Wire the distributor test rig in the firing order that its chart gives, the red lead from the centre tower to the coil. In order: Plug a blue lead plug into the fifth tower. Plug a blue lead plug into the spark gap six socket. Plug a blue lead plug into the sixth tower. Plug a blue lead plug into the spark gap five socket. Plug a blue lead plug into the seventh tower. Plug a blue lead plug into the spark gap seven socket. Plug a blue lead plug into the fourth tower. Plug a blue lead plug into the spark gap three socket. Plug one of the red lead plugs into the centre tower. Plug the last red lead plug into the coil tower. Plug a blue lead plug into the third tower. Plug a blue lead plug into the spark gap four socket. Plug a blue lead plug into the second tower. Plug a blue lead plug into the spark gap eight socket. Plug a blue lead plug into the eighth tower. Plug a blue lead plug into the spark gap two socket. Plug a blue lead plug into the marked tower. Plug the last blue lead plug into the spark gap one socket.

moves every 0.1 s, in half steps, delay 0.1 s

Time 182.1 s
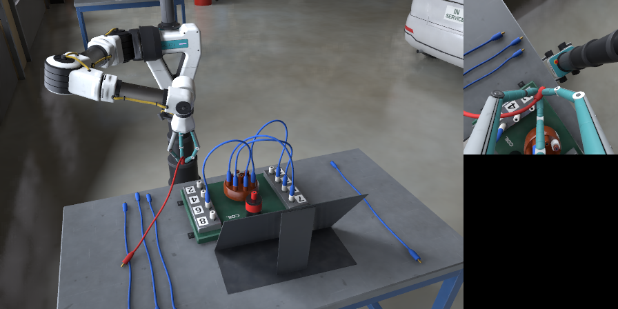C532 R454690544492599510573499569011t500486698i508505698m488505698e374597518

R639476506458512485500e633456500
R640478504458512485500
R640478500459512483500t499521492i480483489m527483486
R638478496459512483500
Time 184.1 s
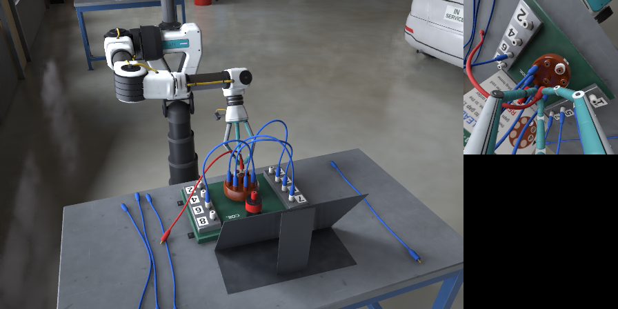C532 R505687534510591459584514553011t500486699i509503698m490506698e421606521

hold
R503504504501502507500t499522492m524480487
R504510505502506513500t499522492
R505516507504508518500t499522492
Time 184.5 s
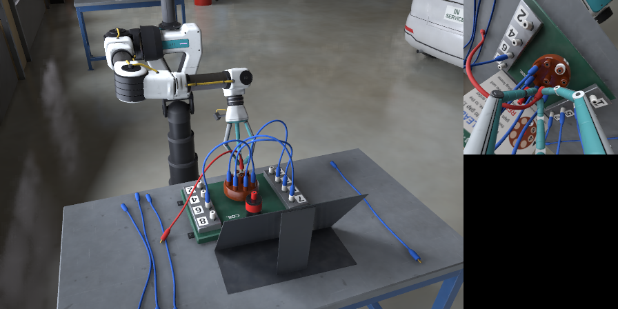C532 R505688534508591460584515552011t500486699i509503698m490505698e421606521

R505518507504508518500t499522492
R504516502501506514500t499523491
R503514499
R505512496
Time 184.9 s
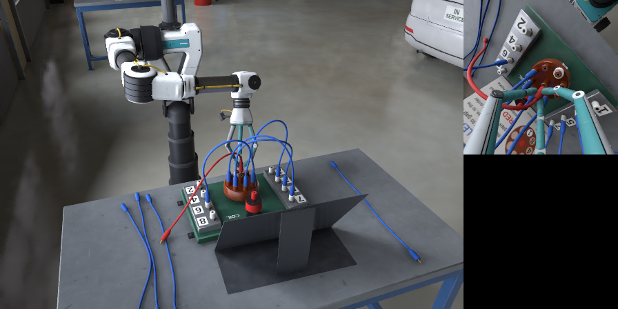C532 R505691534498592461584522549011t500486699i509503698m490505698e427607523

R505512496
R504512497t499523491i481488491m524479487
R502512501
hold
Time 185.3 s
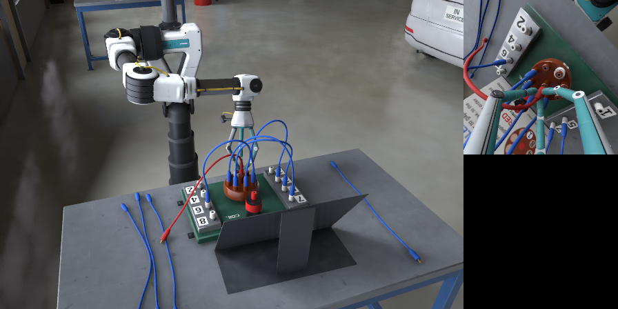C532 R505693533497592461584523549011t500486699i509504698m489505698e428609524

hold
hold
R503502504t499528488i477486489m528478484
R502504505497500501500t499531487i474484487m531476482
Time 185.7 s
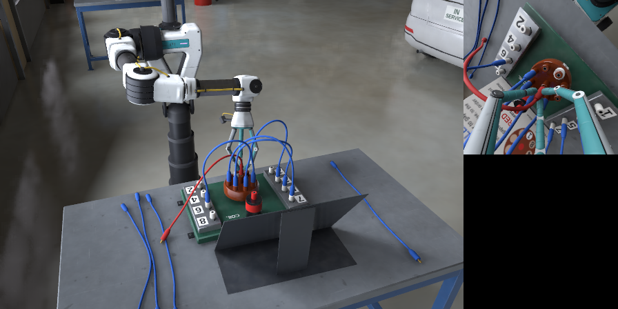C532 R505694533497592461584523549011t500486699i509504698m489505698e428609524

R502510505t499531486m532475481
R502518505t499529487i474483486
R503524504t499529487
R501526503t499529487
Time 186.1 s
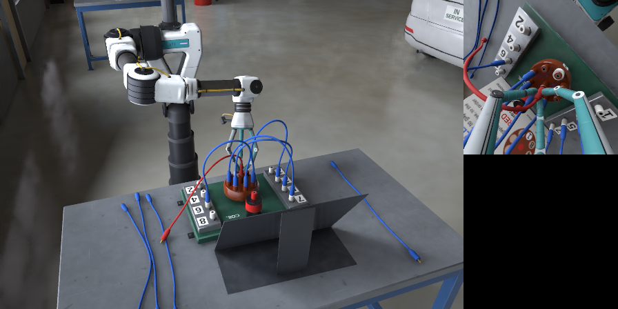C532 R505695534497592460584524548011t500486698i508503697m489504697e429610524

R501528503t499530488i475484488
R501530503t499530488i476484488m532478482
R502526501i470483483m536484482
hold
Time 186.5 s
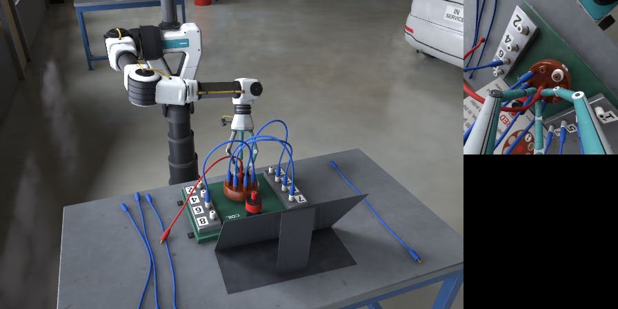C532 R505697534497591459584524548011t500485698i506503696m487502698e430611524

R502514501
R503506499
R501500498
R501494498
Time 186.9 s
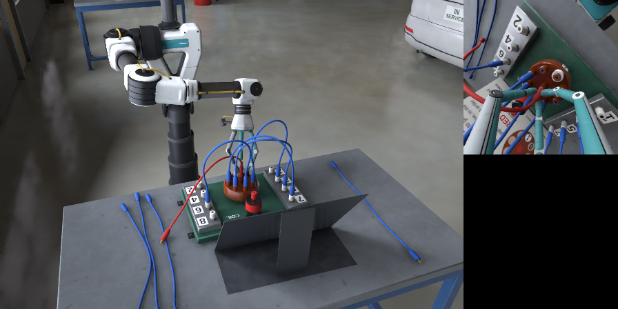C532 R505696534497591460584524548011t500485698i506504697m487503698e430611525

hold
R502496501i469481482
hold
hold
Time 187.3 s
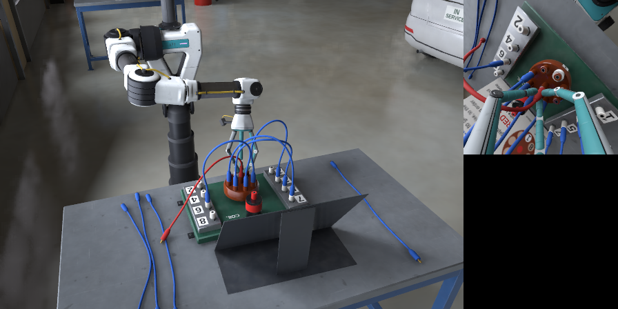C532 R505696534497592460584524548011t500486698i507505697m488504698e429611524

R504498502t500514495i483490492m518490492
Rt500499500i499500500m500500501
R504500502i501500500m499500500
R503498504t500499500i502501500m499501500
R502492510t500499500m499501500
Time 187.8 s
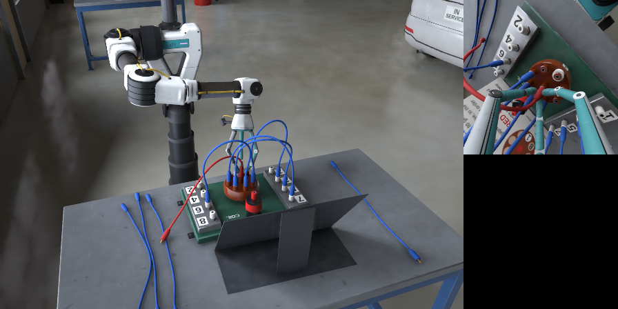C532 R505696534497592460584524548015t500484698i508506698m486505699e429611524

R499480520i501501500m499501500
R491464534
R478454542499498502500t500499499i502501500m499501499e491500495
R448454538499498506500t500493500i510505501m494504500e470520489
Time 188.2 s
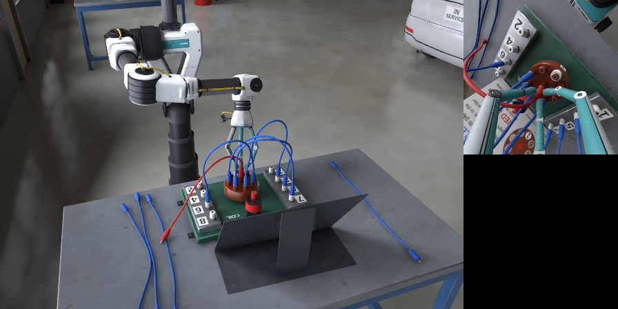C532 R504692538497592460584524549018t500482698i510507698m485506698e429609524

R418460527500498509500t500494501i511506501m494505501e445532480
R390468512499498511500t500495501m495505501e426530477
R375474502499496511500t500498501i504502501e409512472
R366480492498496512500e400502474
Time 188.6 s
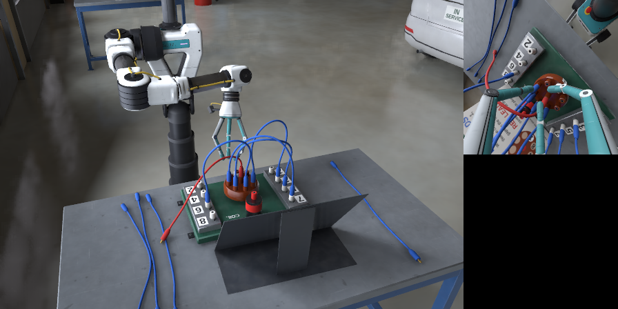C532 R491686541495591460583527550036t500476699i520512699m479511699e423613522

R365484481500496513500e392492477
R370492467499496515500e387484479
R377502451499496515500
R389512432499496515500
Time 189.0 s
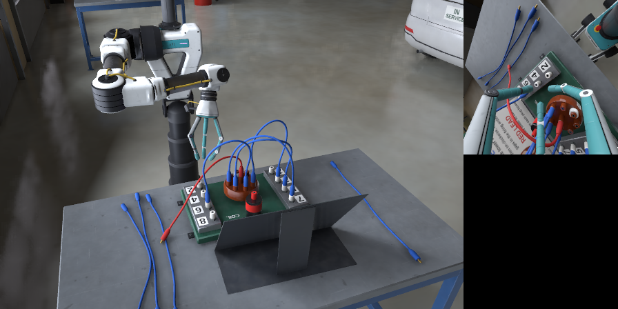C532 R466684535489590459579533552038t500475699i522513699m478512699e400611517

R401522418500498513500
R413530404500498513500
R424536396498496512500
R432540389498496512500
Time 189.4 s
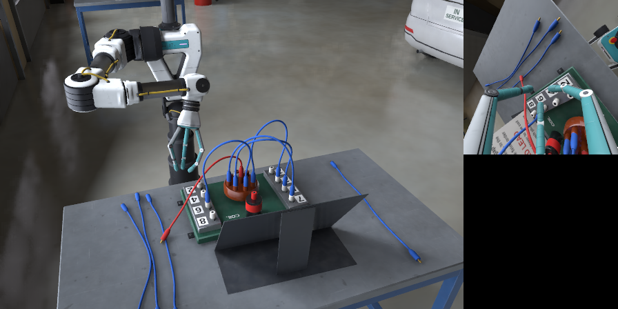C532 R452688523484590458576538553038t500475699i522513699m478512699e386610516

R441542385498496512500e426496511
R444544384498496512500e440498511
R445544382498496512500e447498510
R447544386499496511500
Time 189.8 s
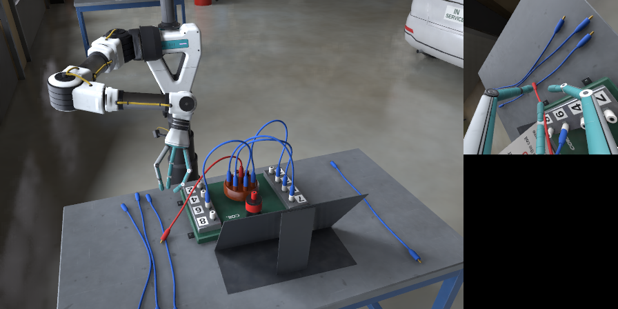C532 R441695503479588458571544555038t500475699i522513699m478512699e373610518

R451542392499496511500
R466538419500496509500
R483536450498496508500
R507530490
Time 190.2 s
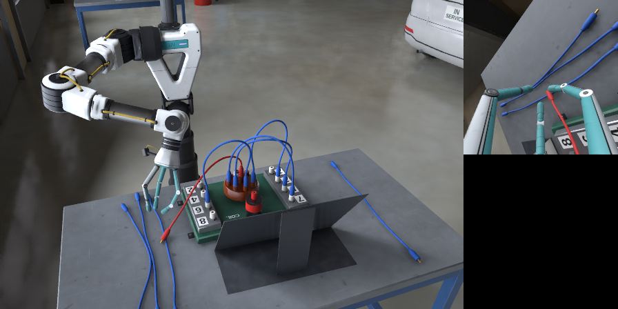C532 R433703486474587457568548556038t500475699i522513699m478512699e368611519

R522524518
R527516530
R522510527
R515504519
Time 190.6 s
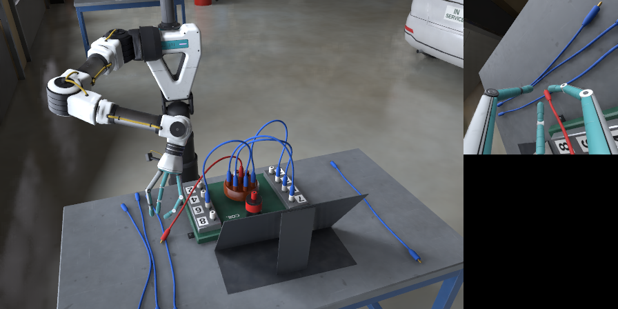C532 R436707488473586456566549556038t500475699i522513699m478512699e371614519

hold
hold
hold
R501506494504504497500
R500518482506506494500
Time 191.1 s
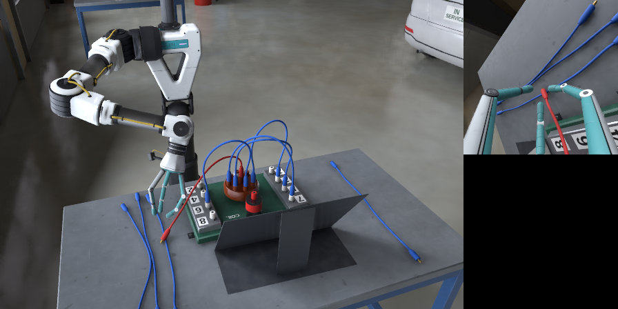C532 R437707489473586456566549556038t500475699i522513699m478512699e372615518

R497534462512512490500
R497548451514516487500
R503556452514518487500t500504499i494496499m505497499
R509560466511514488500t500502500i498499500m501500500e507532504
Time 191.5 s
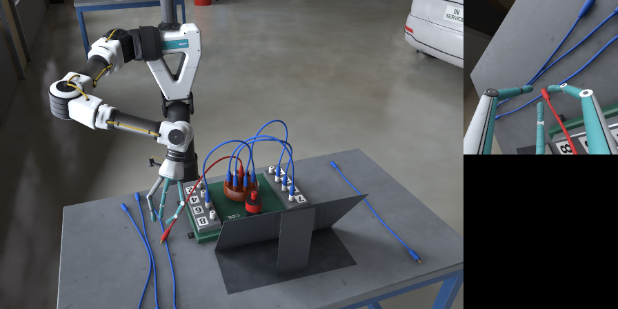C532 R437712485475589462571543555038t500475699i522513699m478512699e371618519

R520552488507508490500t500502500i498499500m502499500
R521542507505504496500t500506499i493496498m508496498
R521528516t500501500i499499500m501500500
R515518515i503501501m498501501
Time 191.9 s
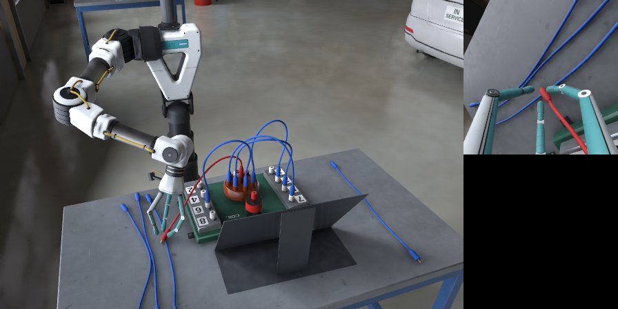C532 R439722481477592469577536552028t500479699i517510699m482510698e373623519

R509508509t500497501
Rm498501501
hold
Rt500502500i497499500m502499500
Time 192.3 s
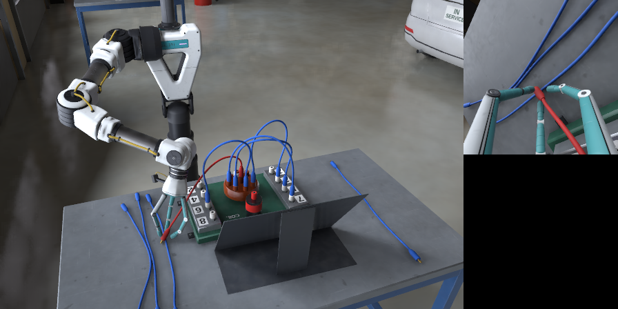C532 R441724483477593470577536552031t500478699i519511700m481511699e375624519

Rt500505500i495498500m505498500
Ri495498500
Rt500504500i495497500m504498500
Rt500505500i496497500m504497500
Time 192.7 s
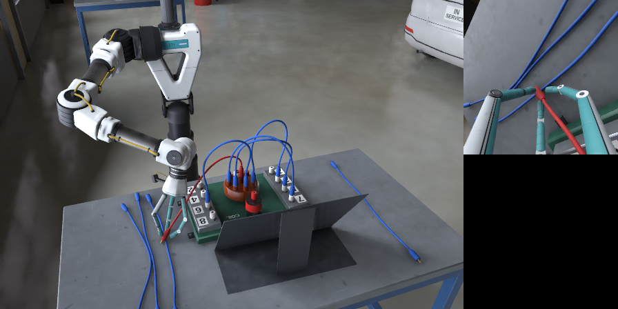C532 R441724483477593470577536552022t500483699i515509700m485509700e375624519

Rt500499500i495497500m504497500
Rt500498500i495497500m504497500
Rt500502499i498499499m502499499
Rt500509498i492496497m508496497
